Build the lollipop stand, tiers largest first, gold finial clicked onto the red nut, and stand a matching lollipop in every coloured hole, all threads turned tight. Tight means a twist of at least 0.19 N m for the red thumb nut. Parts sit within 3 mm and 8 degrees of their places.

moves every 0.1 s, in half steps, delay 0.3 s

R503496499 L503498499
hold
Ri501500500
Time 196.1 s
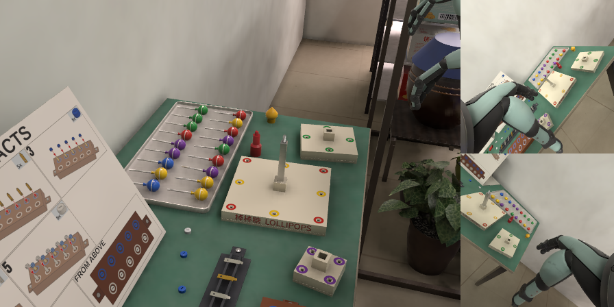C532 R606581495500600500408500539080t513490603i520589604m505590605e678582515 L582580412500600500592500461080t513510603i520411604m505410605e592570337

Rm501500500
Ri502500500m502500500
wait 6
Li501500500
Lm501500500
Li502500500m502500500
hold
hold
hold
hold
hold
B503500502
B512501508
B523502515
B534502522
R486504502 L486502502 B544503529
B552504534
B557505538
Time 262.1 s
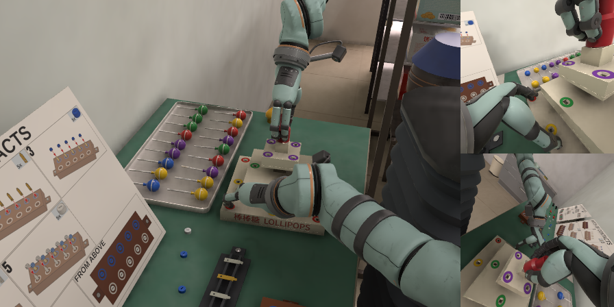C532 R527611447501600501446501416017t512526604i520556604m506557604e561550533 L515640427512584553596504472080t515507603i520412605m505411605e572593335

R497496497502612501500
R498496499501612503500
R498496499501610503500i499492498m499493498 Lm499502501
R498496499501580503500t500508498i499496499m500497499 Lt492498499
Rt499500500i500501500m500501500
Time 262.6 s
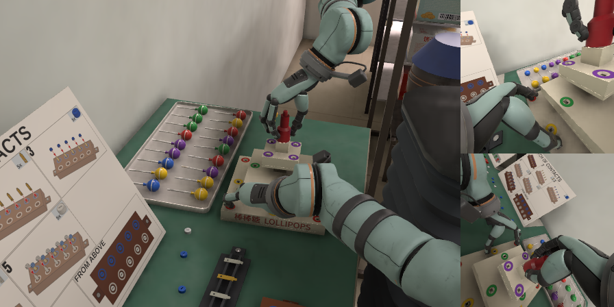C532 R527611446502600499400502494017t514526604i520555605m506556604e564568524 L515640427512584553596503473080t515507603i520412605m505411605e571593335

R502496501502478501500t500499500m500502500
R502496501502430501500i500502500m500502500
R501498503500402500500t500499500i500502500m500502500 Lm498503501
R502496501500392500500t499498500i500503500m500503500
R500496500498388499500m500501500
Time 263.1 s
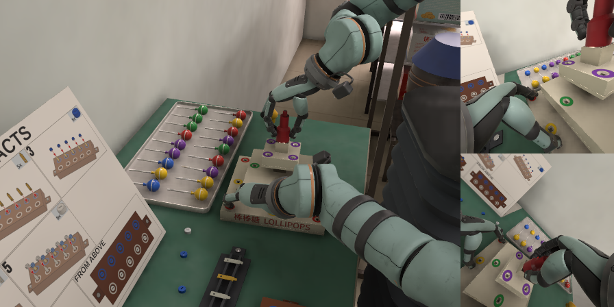C532 R527611446500600500403500524020t514524604i520557605m505557604e566581511 L515640427512584553596504473080t515507602i520412605m506410605e571593335

R503496499499388497500t500498500 Lt493498500
R503496499498390499500t499503500i500496500m500496500
R501496498498394499500i500496500
R496494498496416500500i500496500m500501500
R496492498496460500500t499500500i500501500m500501500
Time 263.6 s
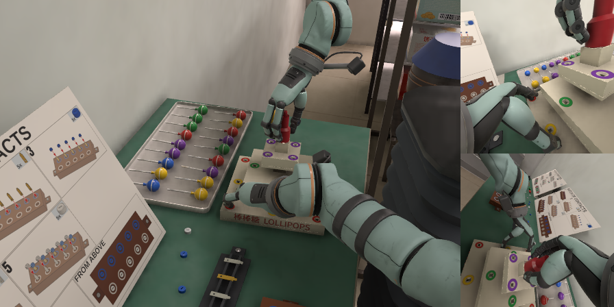C532 R527612446501600502429502429025t514522604i520559605m505559605e563557531 L515640427512584553596504473080t514507602i520412605m505410605e572593335

R501494498498508499500t500507498i499498499m500497499 Lm499503501
R504498500501556498500t501515495i499494498m500493498e527550508
R503498499503590499500t502519493i499492498m500491497
R501498498500606500500t503517494i499492498
R499496497499610502500i499491498m499491497
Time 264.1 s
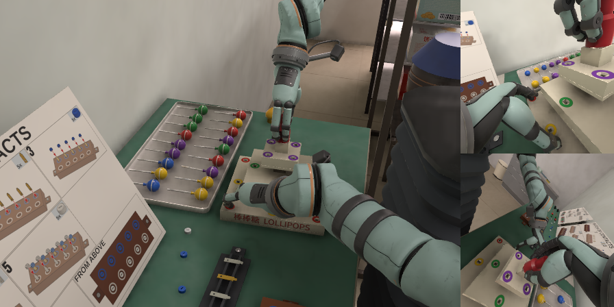C532 R527611446501600501459501409019t512525604i520556605m505557605e558544533 L515640427512584553596504473080t514507602i520412605m505410605e572593335

R498496499501612503500
R498496499501612503500
R498496499502610501500i498492498m500493498 Lm499504500
R498496499504594502500t501516495i498493498
R500494500503552503500t500518494
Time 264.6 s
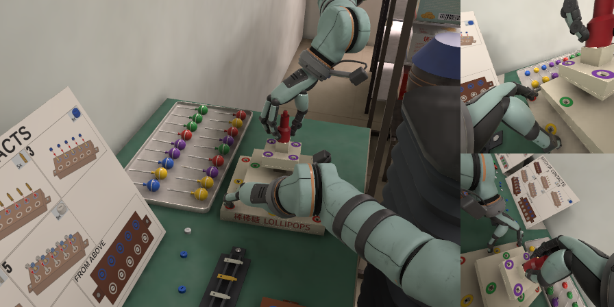C532 R527611446501600499401501486016t514526604i521555605m505556604e564566526 L515640427512584553596504473080t514507603i520412605m505410606e572593335

hold
R501496503502502501500t501516495i499494498m500494498
Rt501517494i499493498m500493497
Lm498503501
hold
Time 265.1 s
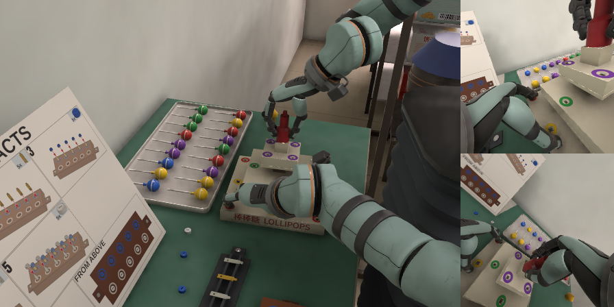C532 R527611446500600499408500540017t513526604i520555605m505556605e568584507 L515640427512584553596504473080t515507603i520412605m506410605e571593335

Rt501516494
hold
hold
hold
Rt501517494 Lt492498500
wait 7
R499496502500498500500t500511496i499495498m500495498
R499496502500490500500t500503500i500499500m500499500 Lt491498500
R501496503500454500500t500499500i500501500m500501500
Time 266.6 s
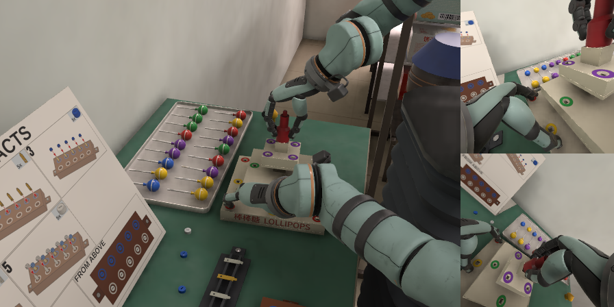C532 R527611446500600500408500540016t513526604i520555605m506556605e568585507 L515640427512584553596504473080t515507603i520412605m506410605e572593335

R502496501500414500500t500499500i500502500m500502500 Lt491498499
R501496503500394500500t499499500i500502500m500502500
R501496503498390499500t499498500i500503500m500503500
R502496501498388499500t499497500i500503500 Lt492498500
R503496499498388499500t499502500i500501500m500498500
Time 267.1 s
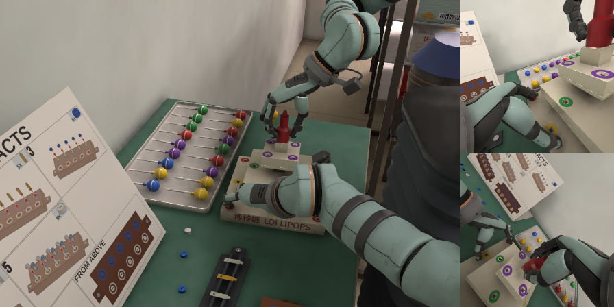C532 R527611446500600500400500497021t514523604i520557605m506557605e564574518 L515640427512584553596504473080t515507603i520412605m505410605e572593335

R501496498498392499500i500501500m500496500
R499494497498400499500t500503500e458402501
R498492499497430501500t500502499i500499500m499500500
Rt501508498i499496500m500498499
R503496497498522499500t501514496i499493499m500495498e513524506
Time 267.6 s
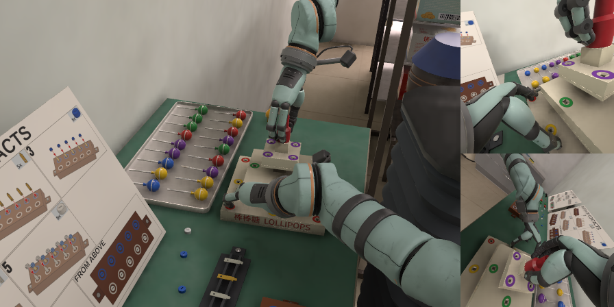C532 R527612446501600501451502413022t512524604i520560605m506558605e561551533 L515640427512584553596504473080t514507603i520412605m505411605e572593335

R503498497501568498500t500507498i499498499m500498499e535570509
R503498499502594501500t502508497i500498499m500497499 Lm499502500
R501496498501606503500t503510497i500497499m500496498
R497496497499612502500t503511497i499495499m500494498
R496496498499612502500t503512496i499493499m500493498
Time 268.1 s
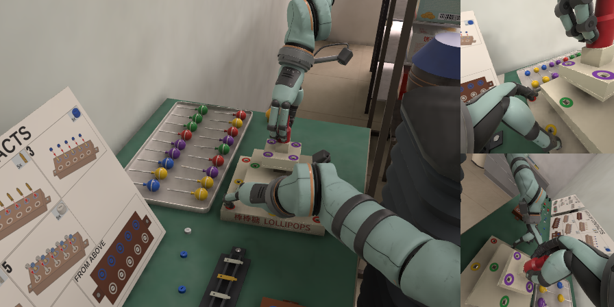C532 R527611447501600501434502425018t511527604i520558605m505557605e562553533 L515640427512584553596503473080t514507603i520412605m505411605e572593335

R496496498501612503500t503515495
R498494499503612503500t502516494i499493498 Lm499502501
R498494499503588503500t501509497i499497499m500497499
R496494498503542503500t500501500i499500500m500500499 Lm499502501
R498494499501492503500t500499500i500501500m500501500
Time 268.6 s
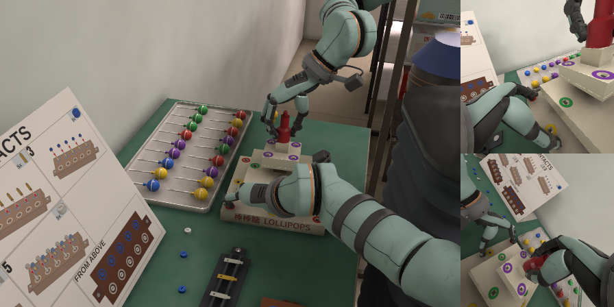C532 R527612446502600499401502511017t513526604i520557605m506555604e564572520 L515640427512584553596503473080t514507603i520412605m505411605e571593335

R499496502501440503500t501499500i500502500m500502500 Lt493499499
R499496502499406502500t501499500i500503500m500502500
R500496500498394499500t500499500m500502500
R500496500498390499500i500501500e497406580
R502496501497388501500i500499500
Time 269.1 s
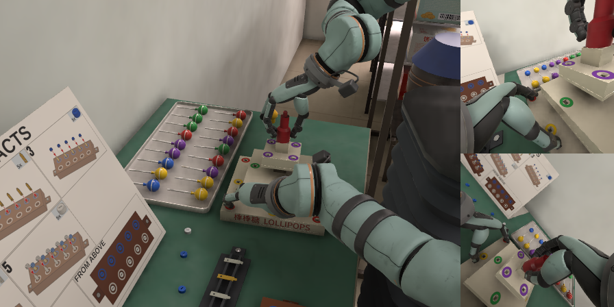C532 R527612446501600500400501499022t513523604i520559605m506557604e563572520 L515640427512584553596503473080t514507602i520412605m505410605e571593335

R500494500498392499500t500502500i500497500m500497501
R500494500498398499500m500502501
R498494499496410500500i500497501e461412494
R496494498497448501500t500499500i500497500 Lt494498500
R496494498498492499500i500496500
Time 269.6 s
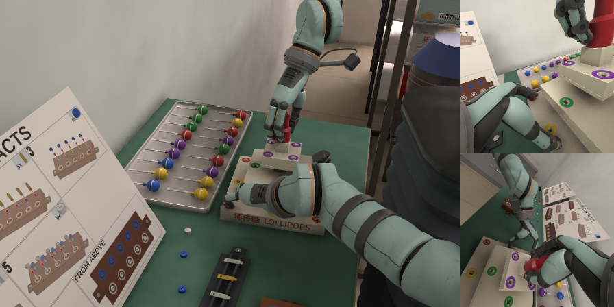C532 R527612446501600502442502419021t513524604i520558605m506558605e562553533 L515640427512584553596504473080t514507602i520412605m505410605e571593335

R503498497501540498500t500507498i500498499m500496499e526548511
R504498500502580501500t501515496i499496499m500492498
R502498501499602502500t502521493i499493498m499490497e536590494 Lm498502500
R498496499499608502500t503518494
R496496498501610503500i499490497m499491497
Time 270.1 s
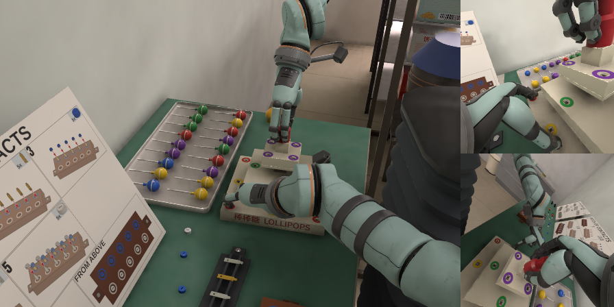C532 R527612446502600501450502413020t512524604i520556605m506558605e559545533 L515640427512584553596504472080t514507602i520412605m506410605e572593335

R496496498501612503500t503517494
R498496499501612503500
R498496499502606501500t503516495i498492498m500493498
R497494501504570502500t504518494
R499494502503528503500m500492497 Lm498503501
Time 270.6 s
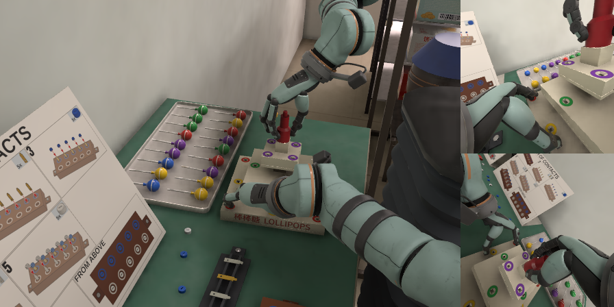C532 R527612446501600499400501499016t512526604i521555605m505556604e563569523 L516640427512584553596504472080t515507602i520412605m505410605e571593335

Lt492498500
Rt506517494m500493497
Rt506516495i498494498
Rt506515495m500494498
hold
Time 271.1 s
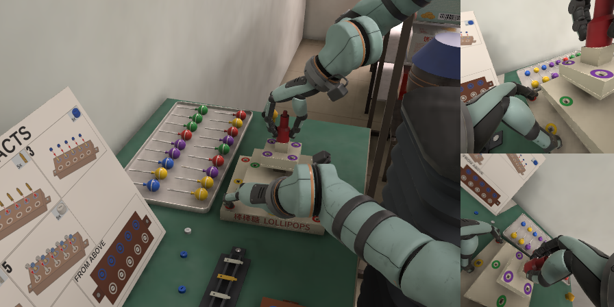C532 R527611446500600499408501540016t511526604i520554605m505556605e567585507 L515640427512584553596504472080t515507602i520412605m506410605e571593335

Rt506515495i499494498
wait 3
Rt507515495
hold
Lm497503500
hold
hold
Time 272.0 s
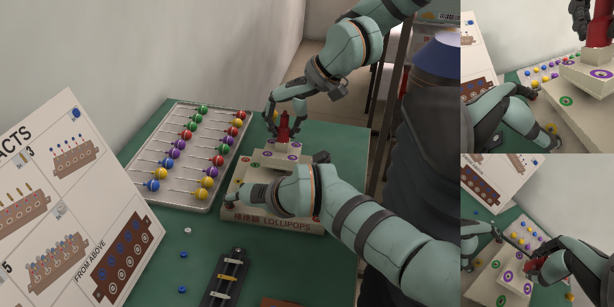C532 R527611446500600499408500540017t511526604i520554605m506557605e567585507 L515640427512584553596504472080t515506603i520412605m506410605e571593335

hold
R499496502502498501500t504510497i499496499m499496498
R499496502502490501500t501502500i500499500m500499500
R501496503500458500500t500499500i500501500m500501500 Lt492498500m498503501
R501496503500422500500t500499500i500502500m500502500
R499496502500406500500t499498500i500502500m500503500
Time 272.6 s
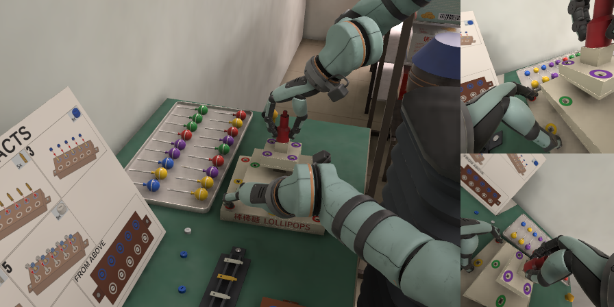C532 R527611446500600500408500539017t512526604i520555605m505557605e567585507 L515640427512584553596504472080t515507603i520412605m505410605e571593335

R499496502498402499500t499498500i500502500m500503500
R502496501498402499500t499493500i500505500m500505500e499414570
R502494501498402499500t500494500m500502500
R500496500500402500500
R500496500497408501500
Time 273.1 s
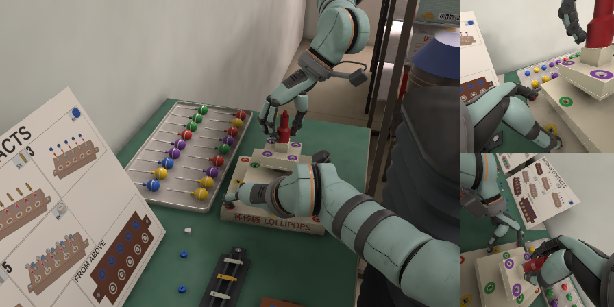C532 R527612446501600500410501457026t512521605i521559605m506561605e563562529 L515640427512584553596504473080t514507603i520412605m505411605e571593335

R497494501497444501500
R497492501497482501500i499500500
Lm499502501
hold
R501498498
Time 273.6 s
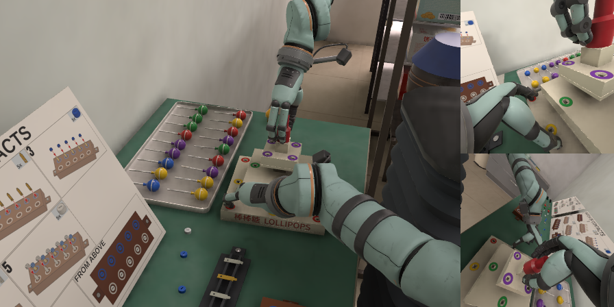C532 R526611446500600500451501413032t512517605i521562605m505562605e560548533 L515640427512584553596504473080t514507603i520412605m505411605e572593335

Lt492498499
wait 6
Lm499503500
hold
hold
hold
hold
Lt493498500
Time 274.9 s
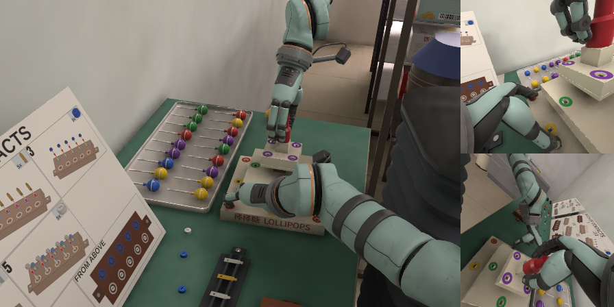C532 R526611446500600500452500412032t512517605i520562605m505562605e560547533 L515640427512584553596503473080t514507602i520412605m506411605e572593335

hold
hold
hold
Lm498502501
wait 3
R501498498t500501500i500499500
R499498497502502501500t500507500i500494500m500494500
Rt500505500i500490500m500490500
R501498498499502502500t500505500i500495500m500496500
Rt500504500i500497500m500495500
R503498499500504500500t500504499i500497499m500498499 Lm499502500
R503498499500518500500t501513496i499492498m499494498
R501498498500532500500t502521492i498488496m499490495
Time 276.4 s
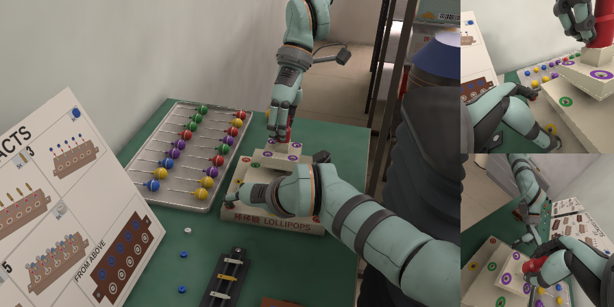C532 R526611446499600500450500413021t512522605i520556606m506555605e560548533 L515640427512584553596504472080t514507603i520412605m505410605e571593335

R501498498500536500500t503518494i499490497m500492497
R501496498500538500500t504516495i499491497
R501496498500538500500t505516495
R501496498502538501500i498491497
R501496498502538501500t507519494i498490497m499492497
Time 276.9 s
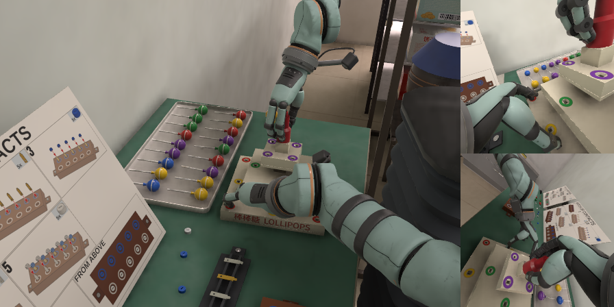C532 R526612446500600500434500425016t510524604i520554605m505553604e562553533 L515640427512584553596503472080t514507603i520412605m506410605e571593335

R502496496500538500500t508521492i497489496m499491496
R502496496500538500500t509522492m499490496 Lm498502501
R501496498502540501500t510522492m499491496
R501496498502540501500t512522492e493524473
R501496498501538498500
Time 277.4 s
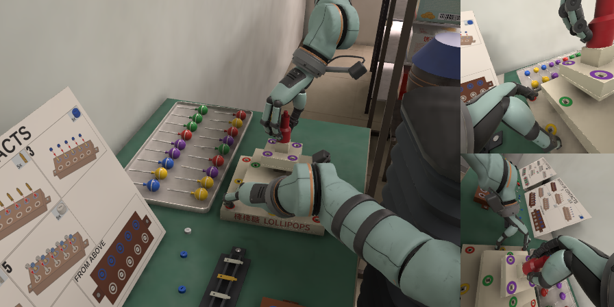C532 R526612446500600500410500456014t507525603i520552605m505552604e563563529 L515640427512584553596503472080t514507603i520412605m506410605e571593335

R501496498501538498500
R501496498502538501500t513523491i498489496 Lm497502500
R501496498502538501500
R501496498500540500500
R502496496500540500500t515523491
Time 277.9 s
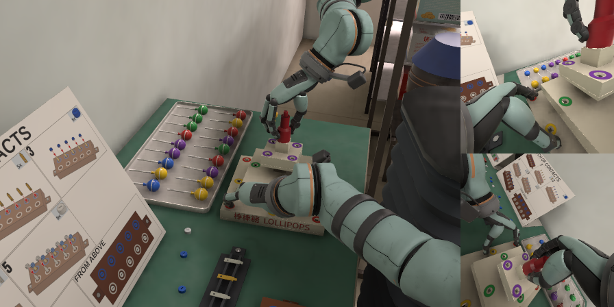C532 R526612446500600500401500488014t507525603i520552605m505552604e563568523 L515640427512584553596503472080t514506603i520412605m506410606e571593335

R500496496501536498500e503532460 Lt494499500
R500496496501524498500
Rt517521492m500493497
hold
hold
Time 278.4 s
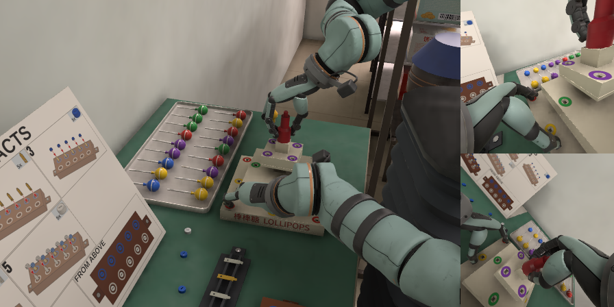C532 R526612446500600500403500525013t506526603i521552605m504551604e564578513 L515640427513584553596503472080t513507603i520412605m505410605e571593335

Rt517519493i497490497m500494498
Rm500494497
Ri497490496
Rt516518493i497490496m500495497
Lt495499499
hold
Rt517520493i497489496m500494498
Rt518522491i497488495m500494497
Rm500493497
Lt496498500
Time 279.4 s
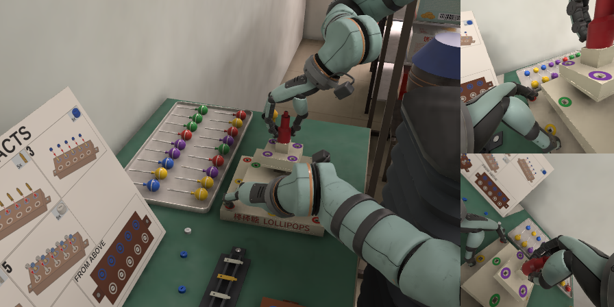C532 R526612446500600500404500527013t506525603i520552605m504551604e564579512 L515640427513584553596503472080t513507602i520412605m505410605e571593335

Ri497487495
Rt518523490
hold
Re521526488
Re546554475 Lt496499500
R500494496e558562465 Lm497503500
Re558558458
Rt517522491i497488495m500494497e547544464
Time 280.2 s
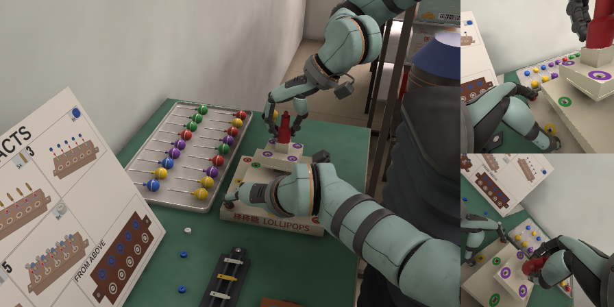C532 R526612446500600500404500527013t507525603i520552604m504550604e566581512 L515640427513584553596503472080t513507602i520412605m505410605e571593335

R501496498
hold
Lt497498500
Rt515523490i498486495m500498499 Lt497498500m498502501
Rm500500501
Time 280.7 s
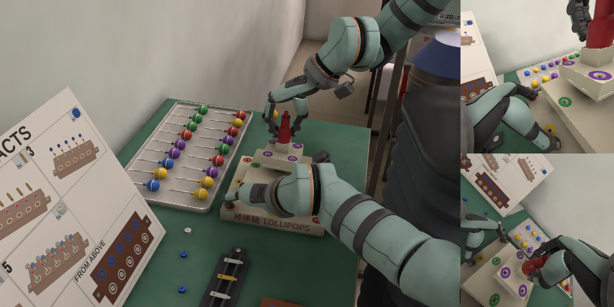C532 R526612447500600500404500527013t508525603i520553604m504549603e578592504 L515640427513584553596503472080t513507602i520412605m505411605e571593335

R499496493500500500500
hold
Lm499502501
Rt507511497i499492498
Rt500499500i500499500
R499498493i500501500m500501500
R500498491500498500500t501499500i500502500m500502500
R502496490500476500500t503499500i500502500m500503500
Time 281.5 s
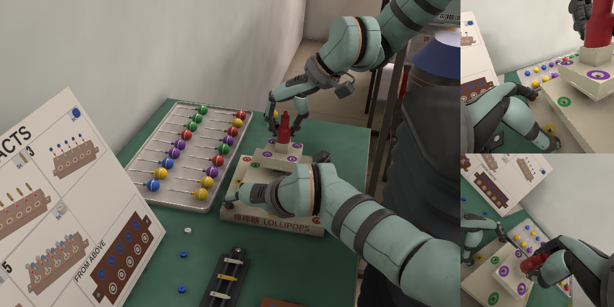C532 R527611447500600500404500527012t511525603i519554605m504547603e578593504 L515640427512584553596504472080t513507602i520412605m505410605e571593335

R501496492501440498500t503498500i500503500m500504500
R501496494499416497500t503493500i500507500m500510500
R502496496498408499500t503493501m501512501 Lm499503500
R503496499498406499500t502495501i501503500m502511501
R502498501498406499500t501499501m501504501
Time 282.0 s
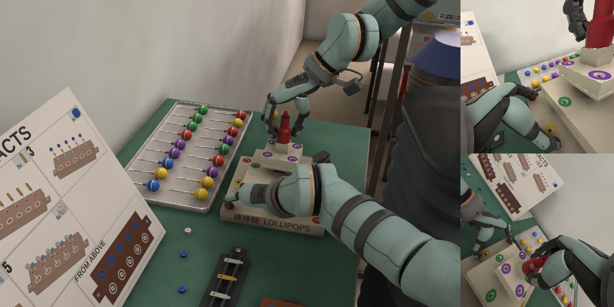C532 R526611446500600501401500490023t511520604i519559605m504554604e572582518 L515640427512584553596504472080t513507602i520412605m505410606e571593335

R500496500498430499500
R500494500498468499500t500501500
Rm500499500
hold
hold
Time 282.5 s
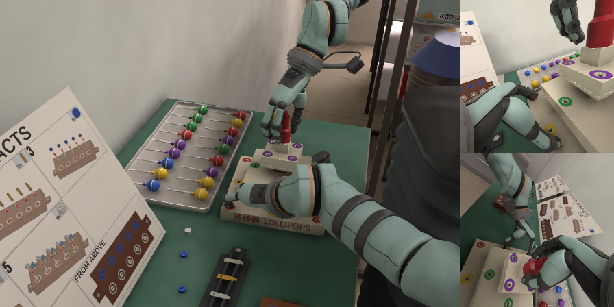C532 R526611446500600501428500431034t513516605i520562605m505563605e569567530 L515640427512584553596504472080t514507602i520412605m506411605e571593335

Lm498502500
Lm498501501
hold
hold
Lt495498500
hold
hold
hold
hold
Lm497502500
Lt494498500
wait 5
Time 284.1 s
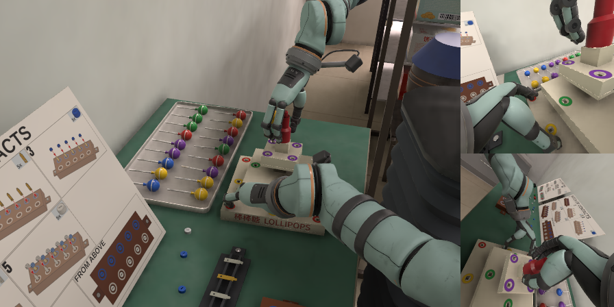C532 R527611446500600500429500430033t513517605i520562605m505562605e569566531 L515640427512584553596504472080t514507602i520412605m505410605e571593335

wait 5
R500498500499500502500t500504500i500497500m500497500
R499498502t500509500i500491500m500491500
R501498503500502500500t500503500i500499500m500499500
Rt500511498i499495499m500496499
R501498498500502500500t501518494i499493498m500493497 Lt493498500
R501498498500504500500t502525491i498488497m500488496
R499496497502518501500 Lm498502501
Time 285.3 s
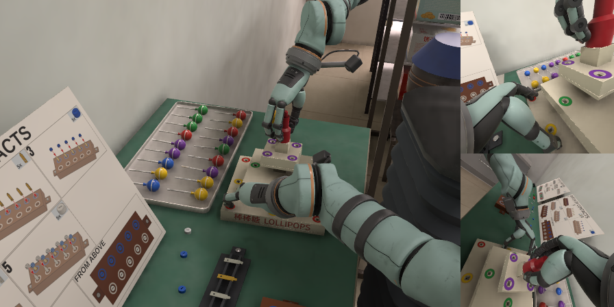C532 R526611446500600500428500430023t513522605i520558605m505558605e569566531 L515640427512584553596504472080t514507602i520412605m505410605e571593335

R499496497502532501500i499489497 Lm499502501
R499496497500536500500
R499496497500538500500t504523491m499490496
R501496498500540500500i498491497
R500496500502538501500
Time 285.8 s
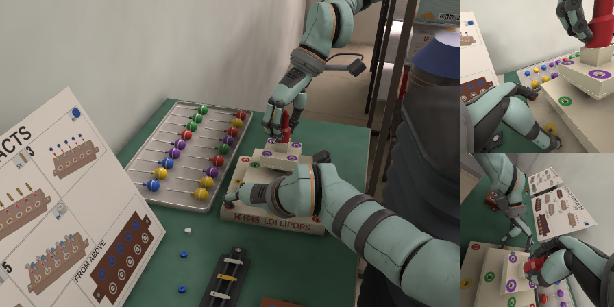C532 R527612446500600500418500443016t511525604i520554605m506555604e570569530 L515640427512584553596504472080t514507602i520412605m505410605e571593335

R498496499502538501500t509523491m499489496
R498496499502540501500
R500496500502538501500 Lm498503500
R500496500500538500500t513523491
R500496500500540500500
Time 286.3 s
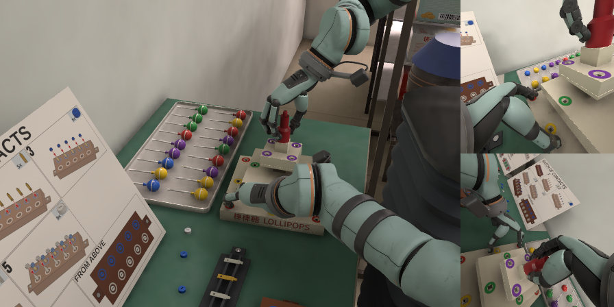C532 R527612446500600500402500480015t507526603i521553604m505555604e572579521 L515640427512584553596504472080t514506602i520412605m506410605e571593335

R501496498502540501500
R502496496502538501500t515523491i497490497m500492497
R501496494500536500500e516534446
R501496494501522498500
R501496494501508498500t517522490i497489496m500494497
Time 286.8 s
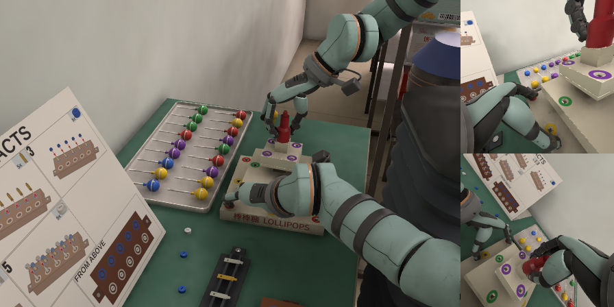C532 R526612447499600500401499513013t506527603i521553605m505553604e575587512 L515640427512584553596503472080t514507602i520412605m506410605e571593335

R500496496t518521491 Lm498503501
hold
hold
hold
Rm500498499
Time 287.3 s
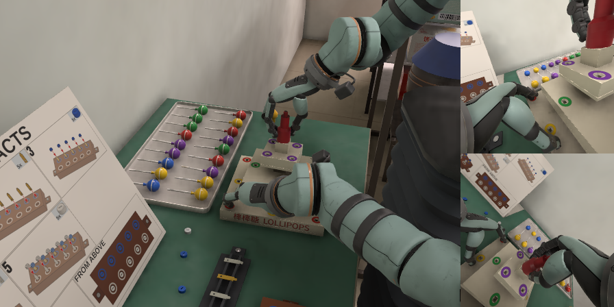C532 R527612447500600500403500526013t506527603i520554605m505552604e577592505 L515640427513584553596503472080t513507602i520412605m506410605e571593335

Rt514521490i498487495
hold
R499498493500500500500
Rt514520491m500498499 Lt496499500
Lm499503500
hold
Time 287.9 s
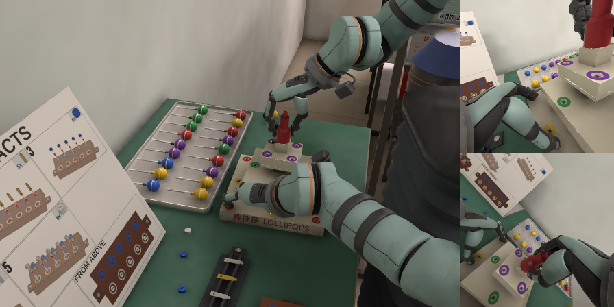C532 R527611447500600500404500527010t511529603i519555605m505548602e577592505 L515640427512584553596503472080t512506602i520412605m505410605e571593335

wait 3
R499496493 Lt497499500m500503501
Rt509512496i499492498m500499500
Rt501502500i500499500m500500501
Rt500499500i500501500m500501500
R499498493500502500500t501499500i500501500m500502500
Rt502499500i500502500m500503500
Rt503499500i500503500m500504500
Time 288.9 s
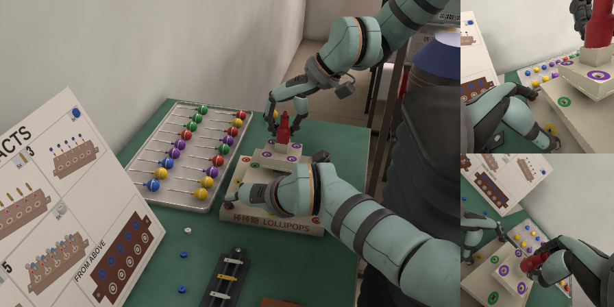C532 R526611447499600501404499527012t509526603i519556605m505547602e577592505 L515640427512584553596503472080t513507602i520412605m505411605e571593335

Rt504492500i500508500m501511502 Lm500502501
R501496494501500498500t505486500i501511500m501518502
Rt505486500i501508500m500518502
Rt502493500i501503500m500508501 Lm499502500
Rt500499501m500501501
